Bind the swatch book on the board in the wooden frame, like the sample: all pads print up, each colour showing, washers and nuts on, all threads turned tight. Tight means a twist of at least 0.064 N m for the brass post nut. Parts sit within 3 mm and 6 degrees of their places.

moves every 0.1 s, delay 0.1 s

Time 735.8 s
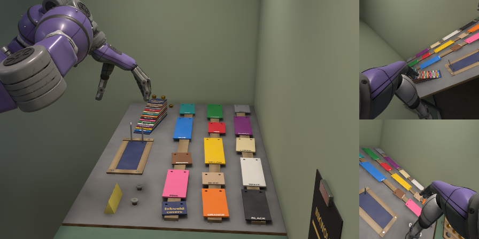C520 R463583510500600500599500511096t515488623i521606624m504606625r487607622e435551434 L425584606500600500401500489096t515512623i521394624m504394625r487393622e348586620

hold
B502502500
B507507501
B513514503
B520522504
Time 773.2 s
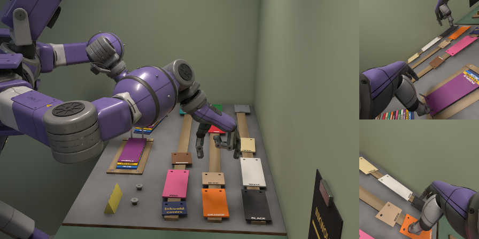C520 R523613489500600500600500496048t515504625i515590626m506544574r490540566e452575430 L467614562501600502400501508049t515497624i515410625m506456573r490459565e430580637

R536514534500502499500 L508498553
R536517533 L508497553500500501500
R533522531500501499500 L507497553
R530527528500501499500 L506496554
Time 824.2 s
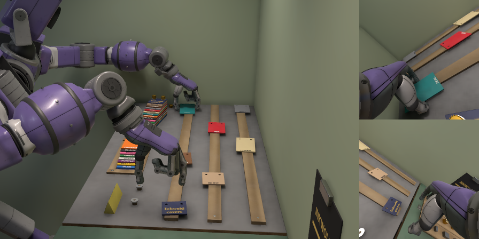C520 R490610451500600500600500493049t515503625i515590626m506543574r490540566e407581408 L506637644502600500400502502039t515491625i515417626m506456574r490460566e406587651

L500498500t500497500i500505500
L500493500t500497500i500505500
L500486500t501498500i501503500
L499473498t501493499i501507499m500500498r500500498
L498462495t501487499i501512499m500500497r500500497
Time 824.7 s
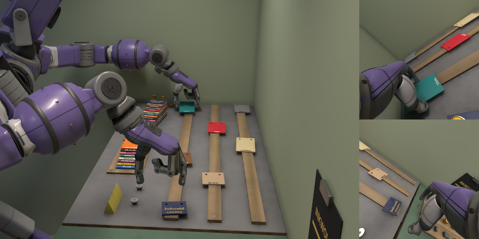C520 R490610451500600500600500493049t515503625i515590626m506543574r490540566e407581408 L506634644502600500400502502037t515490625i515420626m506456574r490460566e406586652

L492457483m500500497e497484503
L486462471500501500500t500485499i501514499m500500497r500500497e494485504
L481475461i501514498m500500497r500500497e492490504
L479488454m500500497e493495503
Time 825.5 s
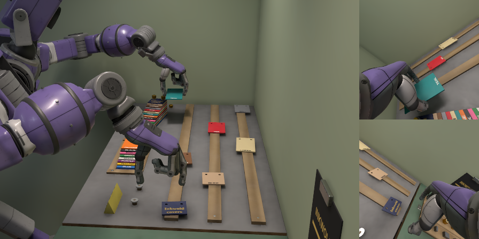C520 R490610451500600500600500493049t515503625i515590626m506543574r490540566e407581408 L493614617503600500400503503035t515489625i515421625m506456567r490459559e402579654

L477500450499501501500m500500497r500499498
L477499449499502500500
L477499450
L477500451m500499498r500499499e524498489
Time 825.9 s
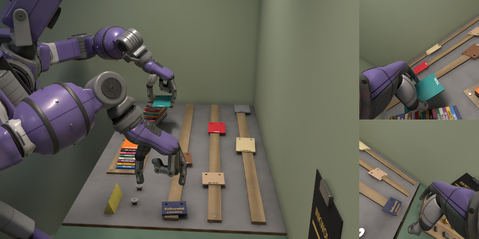C520 R490610451500600500600500493049t515503625i515590626m506543574r490540566e407581408 L483614596502600500400502505035t515489625i515421625m506456564r490458557e407580652

Re499497500 L477500451500501501500e530496484
L477499449e535497480
L477499450e538497474
R500500500 L478500452500501500500
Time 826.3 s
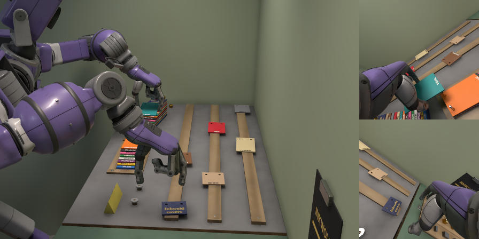C520 R489610451500600500600500493049t515503625i515590626m506543574r490540566e407580408 L473614574502600500400502506035t515489625i515421625m506455562r490457556e419579646

L481505460
L486509469
L492511482499501501500
L496511493
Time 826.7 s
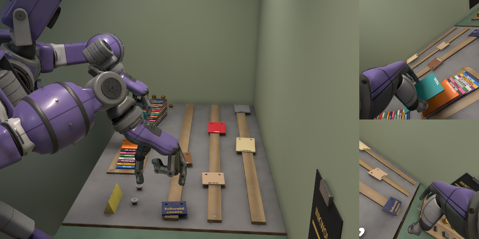C520 R489610451500600500600500493049t515503625i515590626m506543574r490540566e407580408 L465615557502600500400502507035t515489625i515421625m506455562r490457556e433579634

L499507498
hold
L500500500
hold
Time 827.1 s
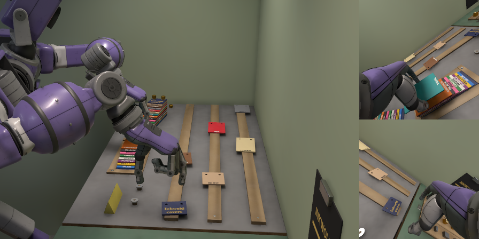C520 R489610451500600500600500493049t515503625i515590626m506543574r490540566e407580408 L464618555502600499400502508035t515489625i515421625m506455562r490457556e435581632

hold
hold
L500503501
L500505501
L500506501
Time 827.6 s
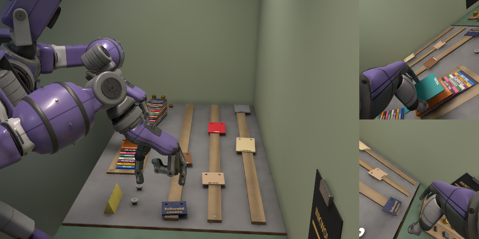C520 R489610451500600500600500493049t515503625i515590626m506543574r490540566e407580408 L464619555502600499400502508035t515489625i515421625m506455562r490457556e434582633

L500506500
L500507500
L500507500
hold
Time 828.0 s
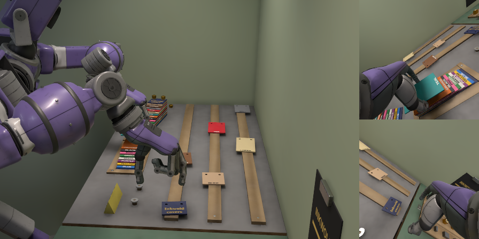C520 R489610451500600500600500493049t515503625i515590626m506543574r490540566e407580408 L464622555502600499400502508035t515489625i515421625m506455562r490457556e434583633

hold
hold
L500505500
L501510500
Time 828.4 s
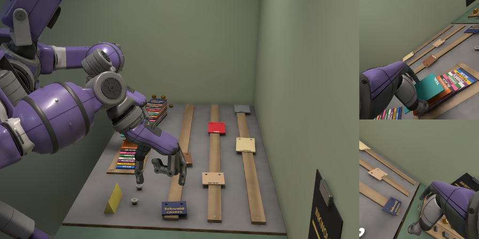C520 R489610451500600500600500493049t515503625i515590626m506543574r490540566e407580408 L464623555502600499400502508035t515489625i515421625m506455562r490457556e434584633

L501514500
L501515499e499506500
L500513499
L500509500
